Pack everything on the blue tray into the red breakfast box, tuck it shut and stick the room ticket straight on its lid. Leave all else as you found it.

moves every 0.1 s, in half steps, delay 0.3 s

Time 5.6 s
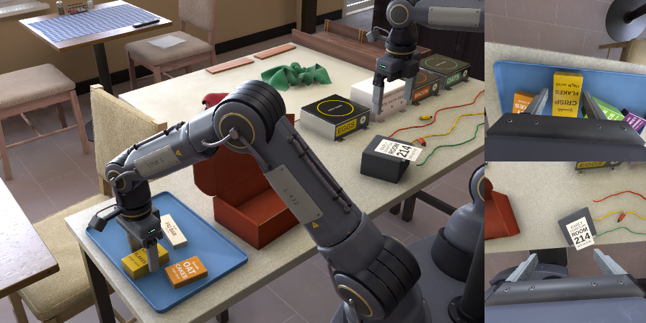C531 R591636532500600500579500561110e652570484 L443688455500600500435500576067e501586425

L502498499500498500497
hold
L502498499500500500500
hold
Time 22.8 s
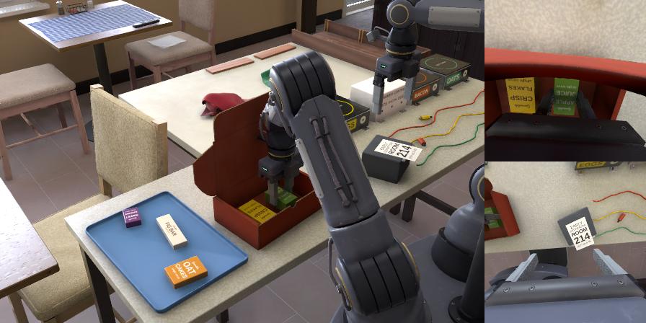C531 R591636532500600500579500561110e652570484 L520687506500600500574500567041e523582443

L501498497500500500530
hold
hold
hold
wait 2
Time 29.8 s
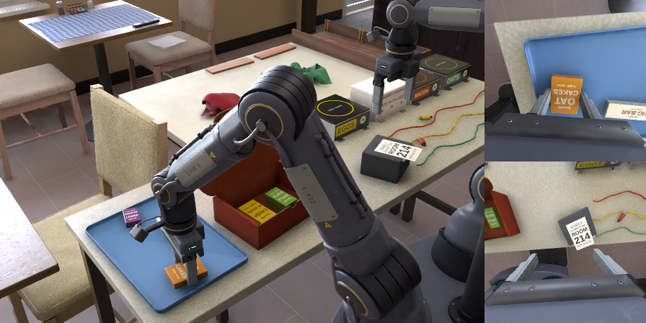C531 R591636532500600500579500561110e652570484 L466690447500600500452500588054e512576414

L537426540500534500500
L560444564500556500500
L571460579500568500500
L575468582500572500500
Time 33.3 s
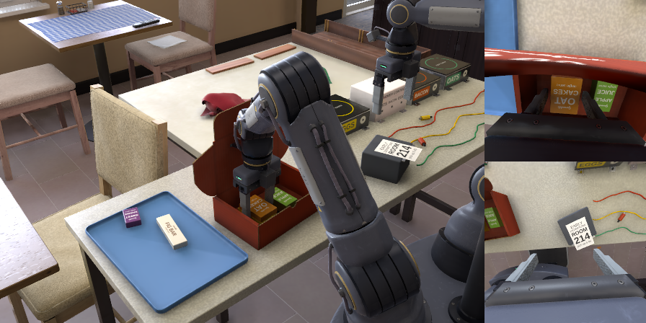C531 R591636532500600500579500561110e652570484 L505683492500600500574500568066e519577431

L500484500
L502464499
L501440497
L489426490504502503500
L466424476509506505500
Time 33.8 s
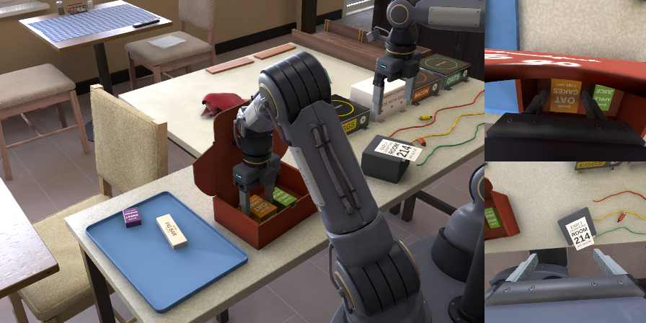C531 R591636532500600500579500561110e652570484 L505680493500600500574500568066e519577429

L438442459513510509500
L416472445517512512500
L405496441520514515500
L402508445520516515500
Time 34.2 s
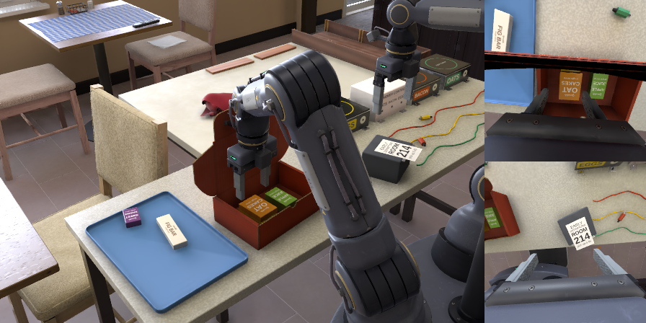C531 R591636532500600500579500561110e652570484 L499665488497600506576499565066e521573417

L397518452521516516500
L399528465521516516500
L406534476520514515500
L422536485517512512500
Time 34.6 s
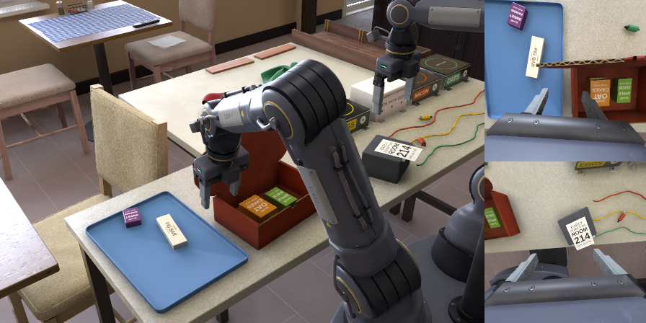C531 R591636532500600500579500561110e652570484 L478666477488597521583498556066e519572405

L440530491511510510500
L462520494508506507500
L480508496
L492502497
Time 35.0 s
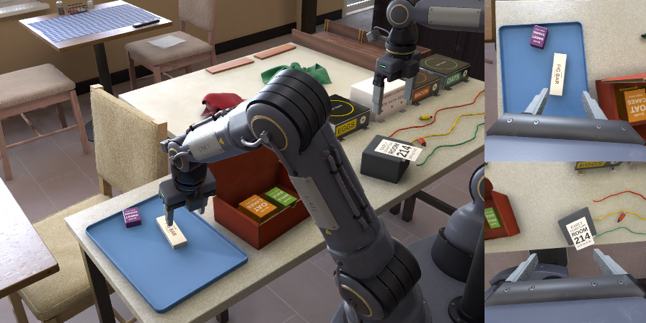C531 R591636532500600500579500561110e652570484 L461674474482592534588499548066e513575404

L498498501501500502500
L502498499
hold
L500502500500500500483
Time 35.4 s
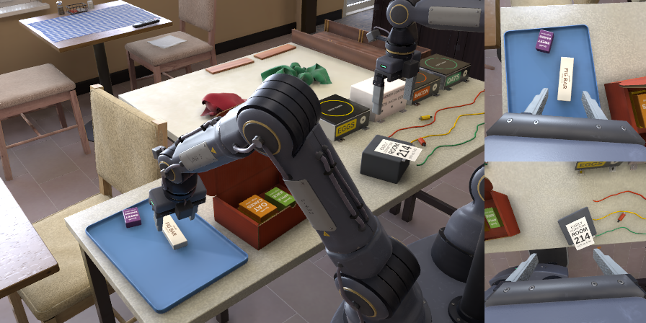C531 R591636532500600500579500561110e652570484 L458675473481591536588500547066e511576405

L498510505
L494524512
L491538518
L487546519
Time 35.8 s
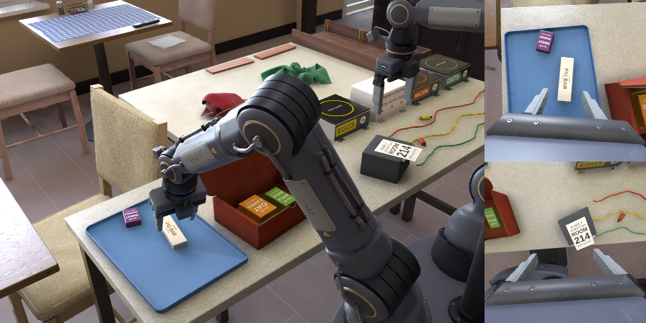C531 R591636532500600500579500561110e652570484 L458677474481591536588500547060e511576405

L491546518
L494536514
L496524511
L498514505
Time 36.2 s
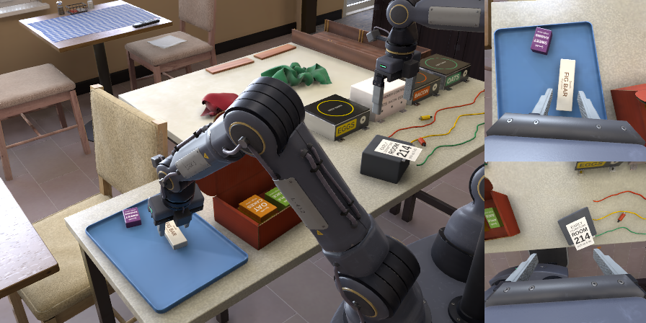C531 R591636532500600500579500561110e652570484 L455685478481591536588500547049e505580412

hold
hold
hold
L501498497500500500497
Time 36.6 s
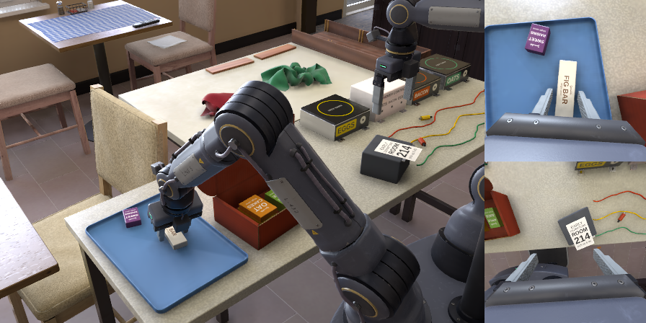C531 R591636532500600500579500561110e652570484 L455689479481591536588500547049e503582414

L501498497500500500496
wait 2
L502498499500500500497
hold
L502498499500500500497
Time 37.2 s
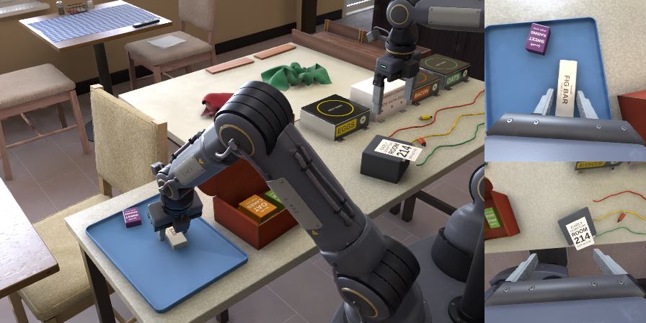C531 R591636532500600500579500561110e652570484 L455689479481591536588500547045e503582414

hold
L500500500500500500497
hold
L502498499500500500497
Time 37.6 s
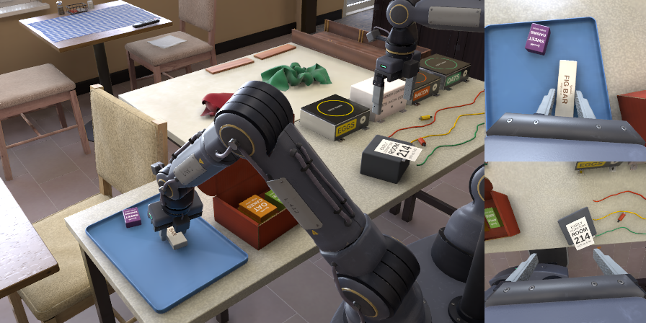C531 R591636532500600500579500561110e652570484 L455689479481591536588500547039e503582414

hold
hold
hold
hold
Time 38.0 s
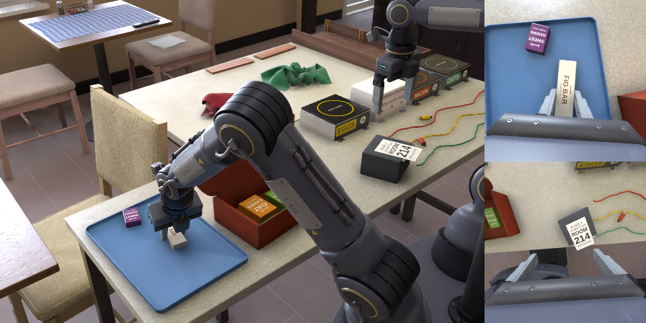C531 R591636532500600500579500561110e652570484 L455689479481591536588500547034e503582414

hold
L502488495
L506474488
L514450478
L525432468
L551426458500496500500
L576440450500494500500
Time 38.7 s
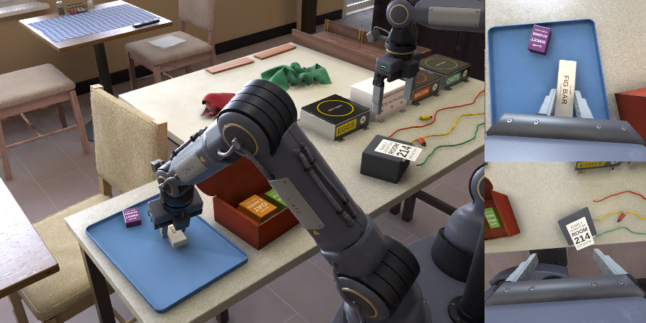C531 R590636532500600500579500561110e652570484 L456684477481591536588500547034e506579411

L595450452500492500500
L603462461500490500500
L608472490500488500500
L610480520500488500500
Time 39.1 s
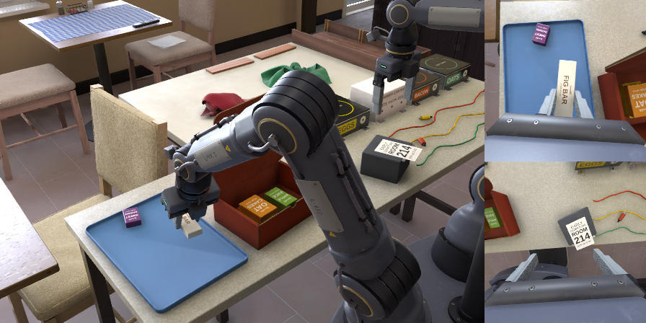C531 R591636532500600500579500561110e652570484 L470671468479591535587500550034e521572396

L599488554499488498500
L590494576499490498500
L584498586502490499500
L585500590502490499500
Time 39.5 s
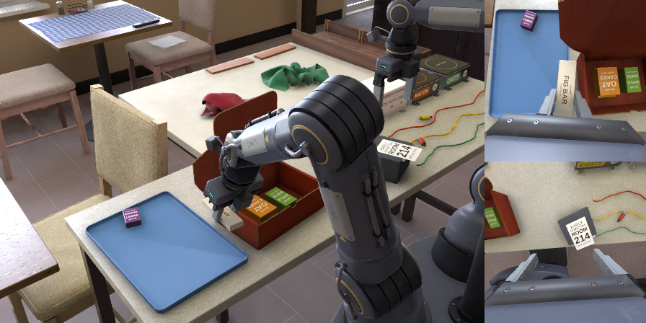C531 R591636532500600500579500561110e652570485 L492666471476591533582500557034e527570390

L585498588502488499500
L580498583500490500500
L575498577502490499500
L563502565502492499500
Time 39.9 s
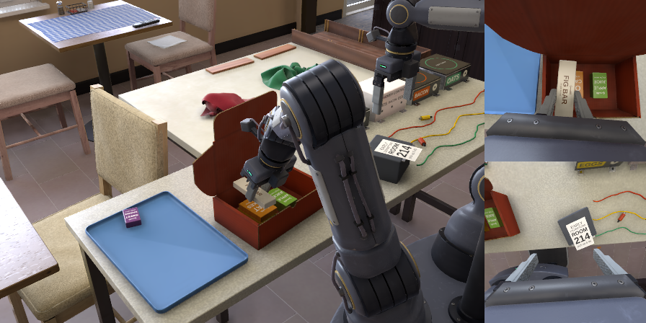C531 R591636532500600500579500561110e652570485 L511666492474591531577500564034e525570405

L542506542
L523512520500498500500
L508508507
L503502501
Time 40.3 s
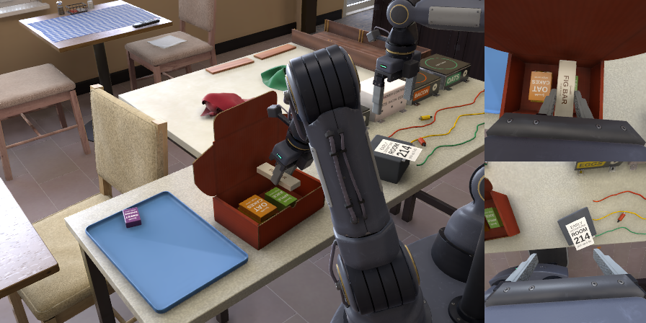C531 R591636532500600500579500561110e652570484 L521667503472591530574500567034e528571420

hold
hold
hold
hold
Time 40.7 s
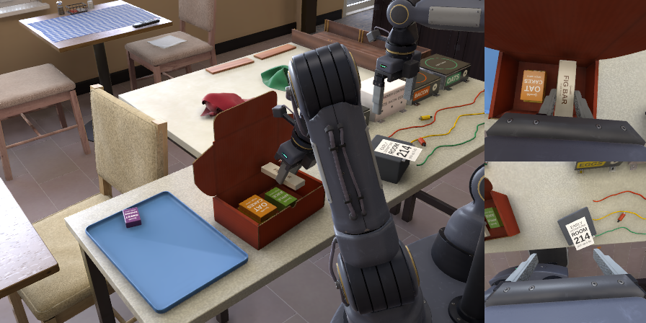C531 R591636532500600500579500561110e652570484 L523668504472591530574500568034e529571422

L499498498
L498498496
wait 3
L499512498
L499528498
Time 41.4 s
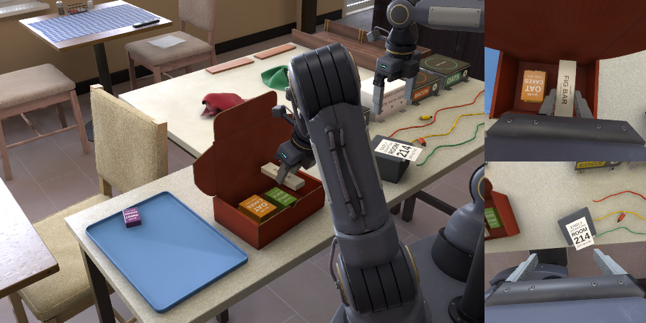C531 R591636532500600500579500561110e652570484 L522668504472591530574500568034e529571422

L499546498
L501554497
L502546499
L501530497
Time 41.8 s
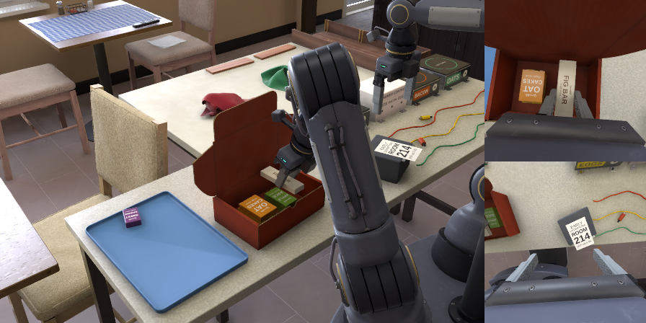C531 R591636532500600500579500561110e652570484 L522674504472591530574500568034e529572426

L501512497
hold
hold
hold
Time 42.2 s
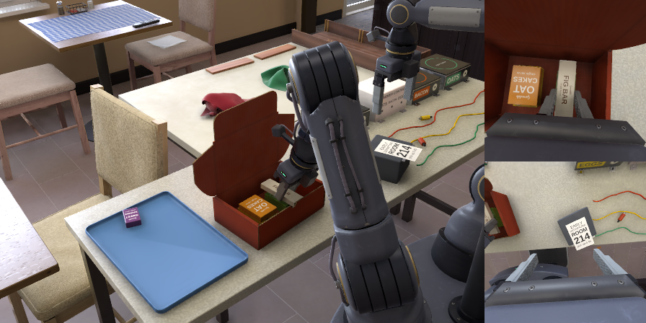C531 R591636532500600500579500561110e652570484 L522681504472591530574500568034e530573430

L502498499500500500516
hold
hold
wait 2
L499500498
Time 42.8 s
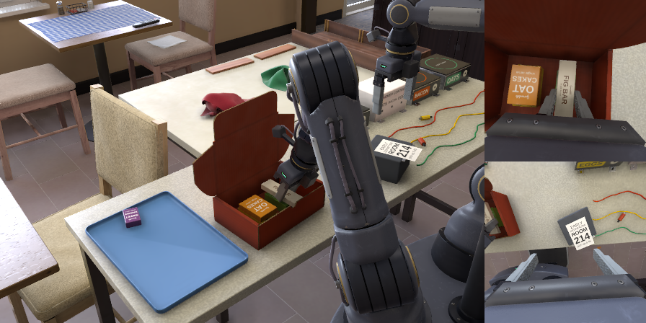C531 R591636532500600500579500561110e652570484 L522681504472591530574500568037e530573431

L500492496
L505480491
L509460482
L508436472500502500500
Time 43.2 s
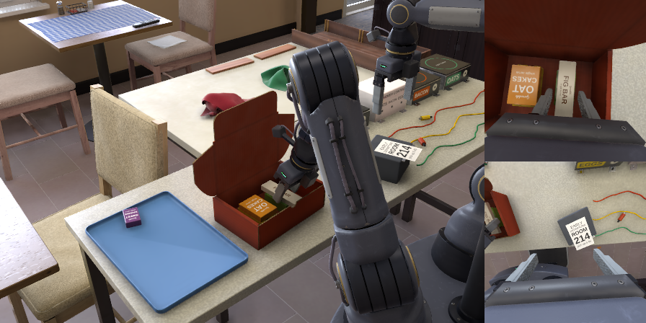C531 R591636532500600500579500561110e652570484 L522680504472591530574500568050e530573430

L483434455496504497500
L440458440493508495500
L407486432490510494500
L393496430490512494500
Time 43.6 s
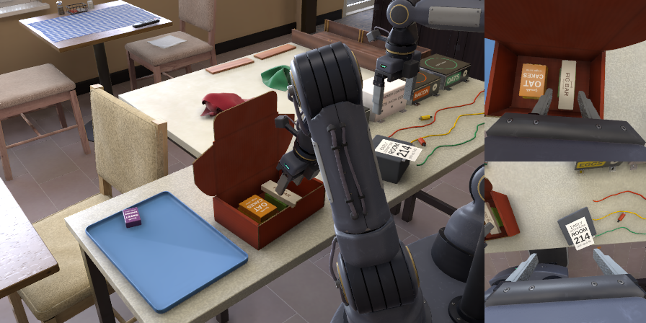C531 R591636532500600500579500561110e652570484 L522670498473592530575500566050e528570418

L395500433488512494500
L392500432488512494500
L389500431488512494500
L392500432489512496500
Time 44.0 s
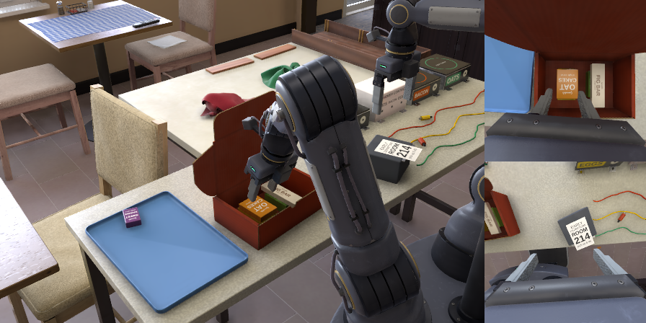C531 R591636532500600500579500561110e652570484 L502668484480595525580501560050e523570404

L390500433489512496500
L393500438488512494500
L387502459488514493500
L386508495488514493500
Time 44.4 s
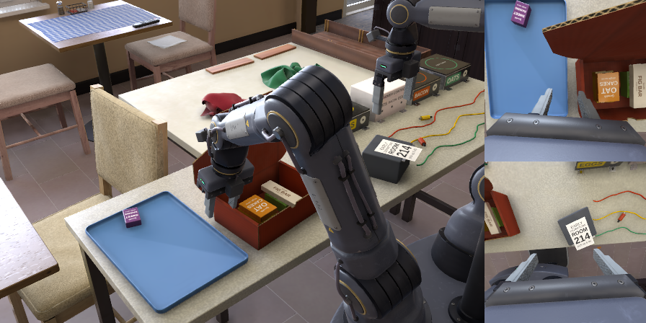C531 R591636532500600500579500561110e652570484 L479668471486597519584502553050e520572400

L389512531488514494500
L403514562488514494500
L414514579489512496500
L416514587489512496500
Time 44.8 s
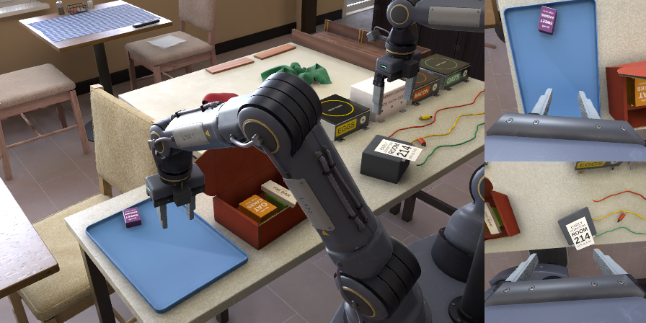C531 R590636532500600500579500561110e652570484 L453670470494599511590501544050e508578410

L423512584491510495500
L435510571492508497500
L444508563495508498500
L457504545496506500500
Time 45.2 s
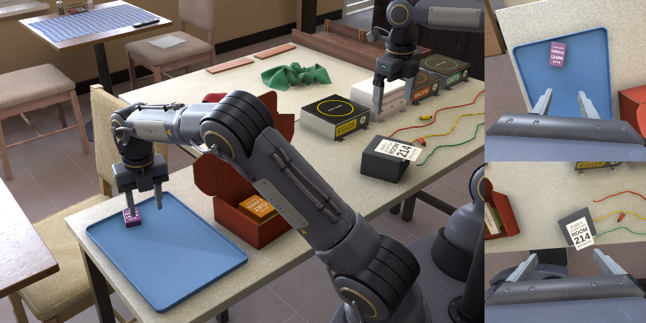C531 R590636532500600500579500561110e652570484 L437673485499600504593500537050e493595430

L474500528498504501500
L486498513
hold
hold
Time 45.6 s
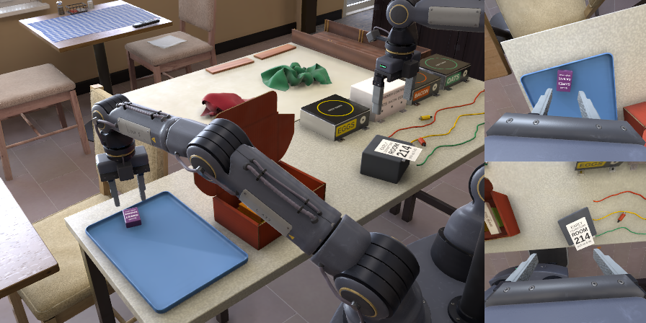C531 R590636532500600500579500561110e652570484 L428675495501600500594500533050e488614443

hold
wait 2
L504498498
hold
hold
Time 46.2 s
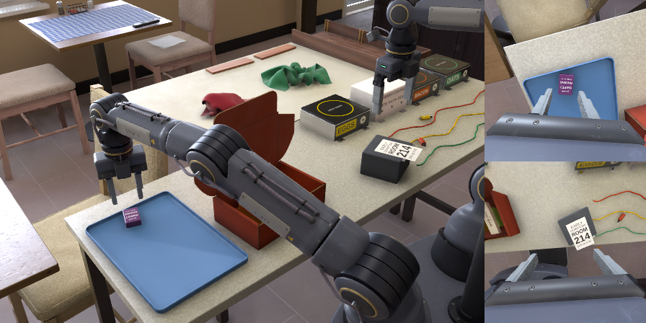C531 R591636532500600500579500561110e652570484 L427675495500600500595500533050e487615444

hold
L502506499
L504516500
L504534498
L504548498
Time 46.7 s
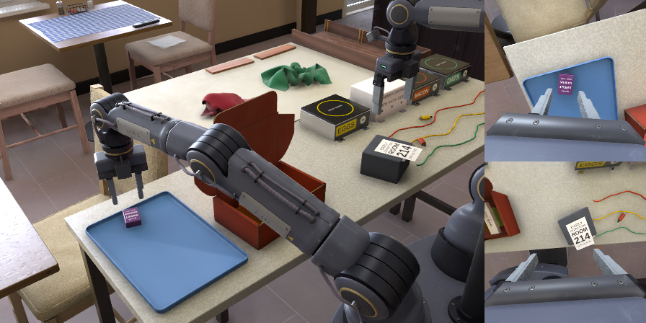C531 R591636532500600500579500561110e652570484 L428675495500600500595500533050e487615444

L503552496
L504546498
L502532499
L502520499
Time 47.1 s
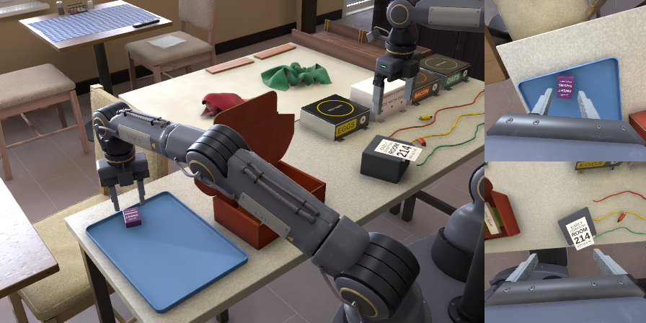C531 R591636532500600500579500561110e652570484 L428684495500600500595500533050e487616444

L501508497
hold
L502498499
hold
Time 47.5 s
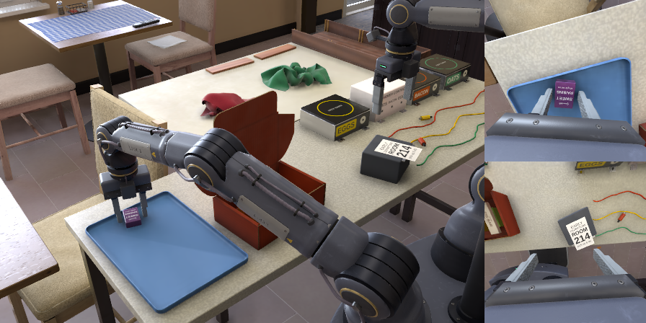C531 R591636532500600500579500561110e652570484 L428690495500600500595500533050e486617444

L502498499500500500497
L502498499500500500496
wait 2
L502498499500500500497
hold
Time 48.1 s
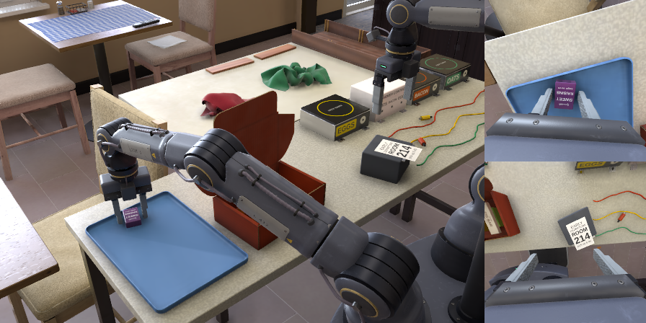C531 R591636532500600500579500561110e652570484 L428690495500600500595500533046e486617444

L502498499500500500497
hold
L502498499500500500497
hold
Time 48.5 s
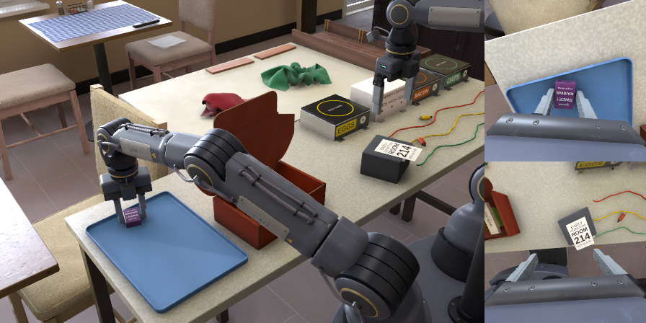C531 R591636532500600500579500561110e652570484 L428690495500600500595500533040e486617444

L501498497500500500497
hold
hold
hold
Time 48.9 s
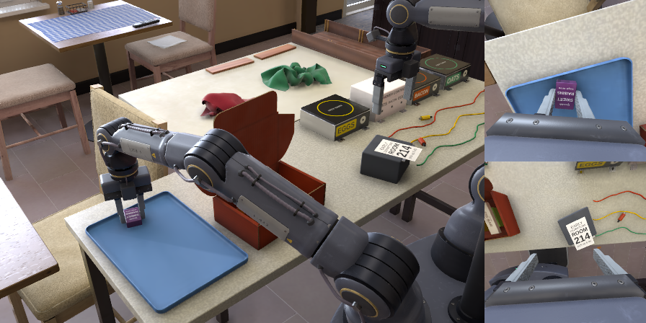C531 R591636532500600500579500561110e652570484 L428690495500600500595500533036e486617444

L502486499
L502470499
L506442495
L515424484500498500500
L534430459500494500500
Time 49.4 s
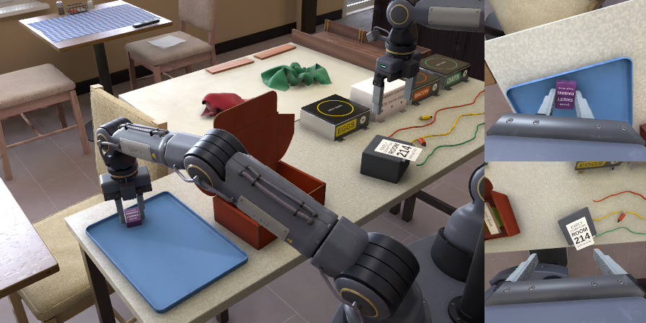C531 R591636532500600500579500561110e652570484 L428688495500600500595500533036e486616444

L553454435500490500500
L567466419500488500500
L575470411500488500500
L581474410500488500500
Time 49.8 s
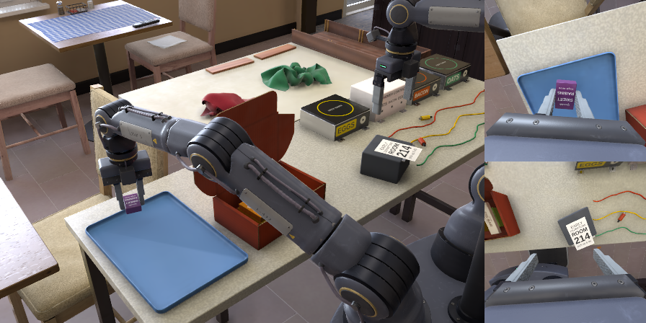C531 R591636532500600500579500561110e652570484 L433675490500600500594500535036e491601435

L589476408499486498500
L597480425499486498500
L607486442499486498500
L613492472499486498500
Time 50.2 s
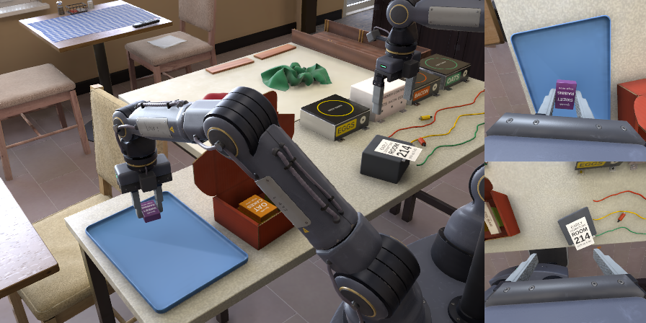C531 R591636532500600500579500561110e652570484 L451669469499600501589500545036e503582417

L615496509499484498500
L612498544499484498500
L599500568499486498500
L593500582499488498500
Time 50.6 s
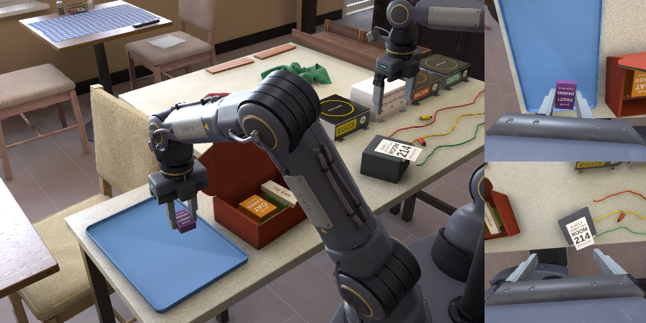C531 R591636532500600500579500561110e652570484 L471667462500600501585500553036e515574406

L589498588500488500500
L583498584500488500500
L571500574500488500500
L554504556502490499500
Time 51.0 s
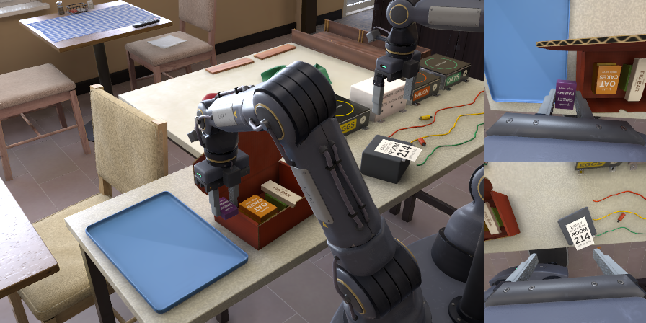C531 R591636532500600500579500561110e652570484 L491667477500600500579500561036e517573413

L533510531
L515510513502498499500
hold
L500500500
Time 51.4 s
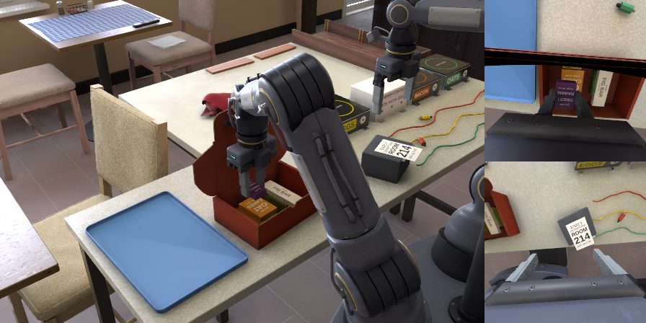C531 R591636532500600500579500561110e652570484 L504668491500600500574500567036e519575423

hold
hold
hold
L501508497
L501520497
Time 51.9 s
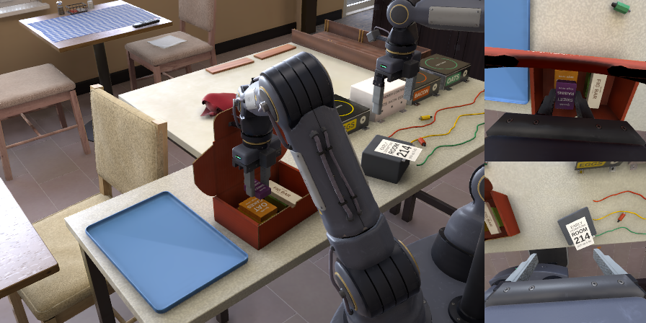C531 R591636532500600500579500561110e652570484 L505669492500600501574500568036e519575423

L499536498
L499542498
L501536497
L502522499
L502512499
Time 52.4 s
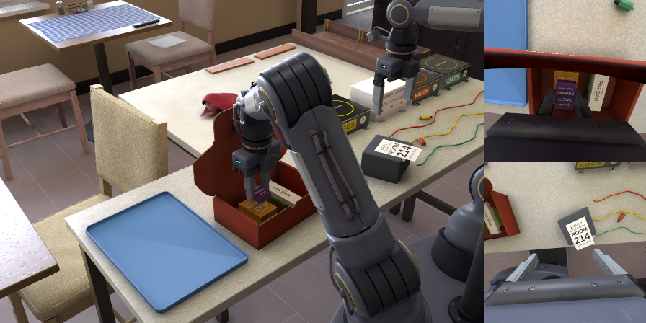C531 R591636532500600500579500561110e652570484 L505675492500600500574500568036e518576426

hold
hold
R499500498500500500460 L499500498500500500512
R499500498500500500460
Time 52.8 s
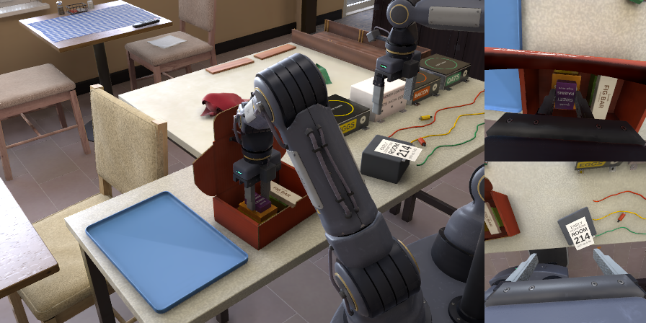C531 R591636532500600500579500561110e652570484 L506679492500600500574500568036e517577428

R502498499500500500460
hold
R501498497500500500460
R499498498500500500460
R501498497500500500461
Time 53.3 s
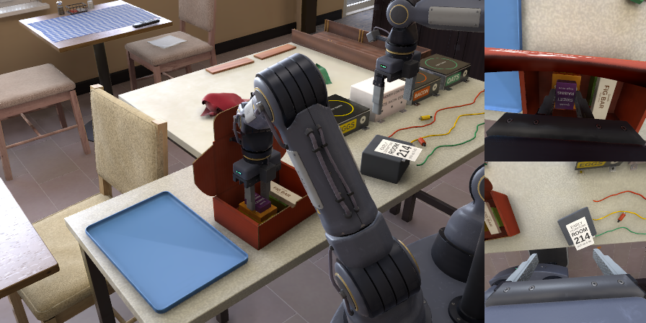C531 R591636532500600500579500561094e652570484 L505679492500600500574500568047e517577428

hold
R501500497
hold
R497500499500498500500 L502496499
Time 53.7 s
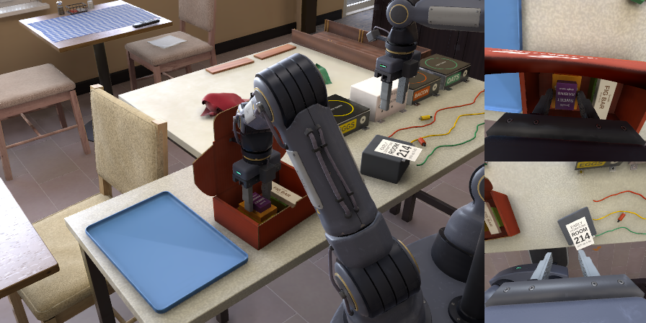C531 R591636532500600499579500561040e652570484 L505679492500600500574500568048e517577428

R489500501500490500500 L502486499
R475500503501480502500 L501472497500502500500
R458500505501466502500 L493448490500508500500
R444502507501456502500 L484426481500518500500
R434502510501446502500 L467420463502538499500
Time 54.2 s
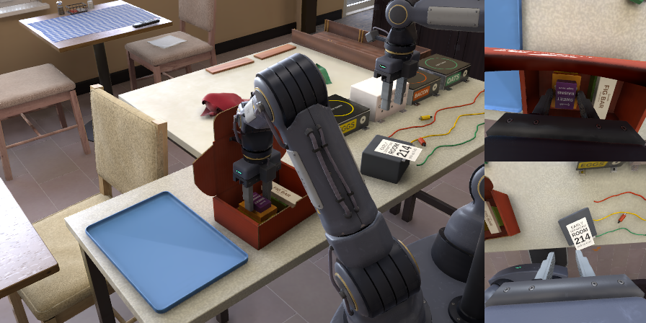C531 R589637533500600499576500565040e650570486 L506677492500600500574500568048e518576427

R427502511501440502500 L452426446502556499500
R425504510501438502500 L442432435501566502500
R423506510501438502500 L441434433501570502500
R426504513501440502500 L442436435500568500500
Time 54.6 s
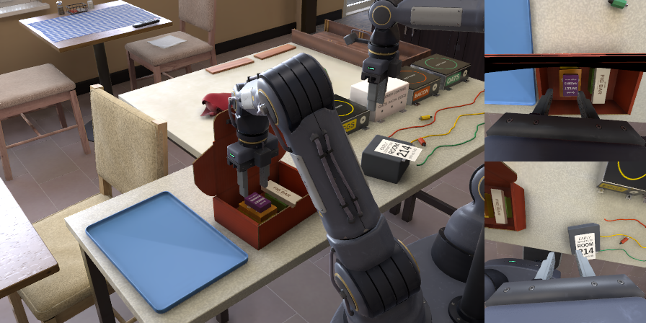C531 R577637535499600500551501586040e641571493 L501663487501600501585499552048e518573415

R425502514501438502500 L441436437502568499500
R426504511501440502500 L444446454502568499500
R423504510501438502500 L444450471501570502500
R426504511501440502500 L447464505501568502500
